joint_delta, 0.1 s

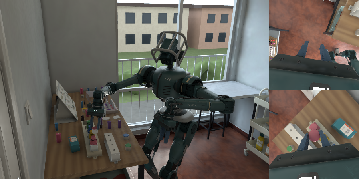R joints 74 21 -65 69 -114 77 7, 637 -84 173, 34 25 -91, 59 -81 0, 36. L joints 95 71 -93 117 80 -83 27, 445 324 197, 26 5 -97, -32 -94 -13, 40. Torso joints 367. Base. Camera 1285 1023 853, -63 -71 -32, -75 66 1

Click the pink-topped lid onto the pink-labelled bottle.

R508471497453498490485489 B500500500
